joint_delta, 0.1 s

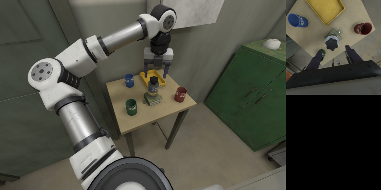R joints -32 108 68 106 70 104 118, 643 -187 192, 6 0 -100, -31 -95 -2, 76. Torso joints 526. Camera 248 -21 499, 67 -18 -72, -26 -97 0

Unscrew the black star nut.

R511507524457481499566500
